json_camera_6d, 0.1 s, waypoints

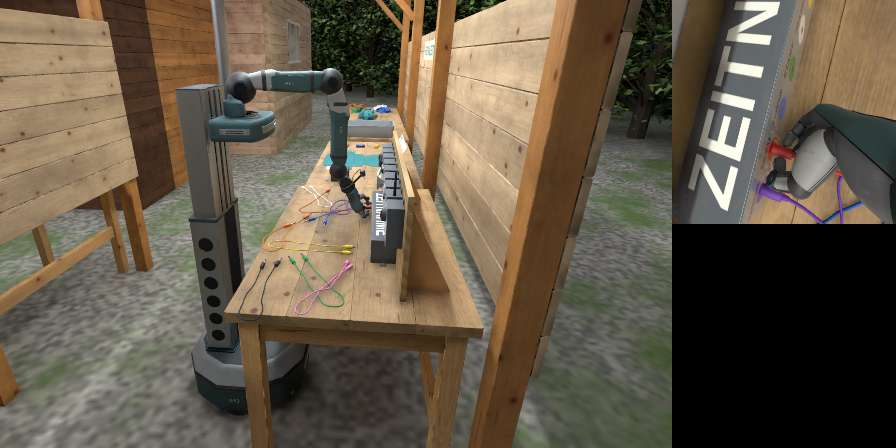R 150 -72 1774, 66 22 72, -6 97 -24, 10, tips 17 29 106, 18 65 107, 7 43 74. Base. Camera 1509, 1 -92 -39
{"arm": {"position": [0.150, -0.072, 1.774], "rotation": [0.750, -0.115, -0.651, -0.063, 0.968, -0.244], "gripper": 0.010, "thumb": [0.017, 0.029, 0.106], "index": [0.018, 0.065, 0.107], "middle": [0.007, 0.043, 0.074]}, "base": [0.000, 0.000, 0.000]}

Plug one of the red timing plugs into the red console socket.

{"arm": {"position": [0.110, -0.082, 1.765], "rotation": [0.745, -0.106, -0.658, -0.073, 0.968, -0.239], "gripper": 0.011, "thumb": [0.017, 0.029, 0.106], "index": [0.018, 0.066, 0.107], "middle": [0.006, 0.043, 0.076]}, "base": [0.000, 0.000, -0.001]}
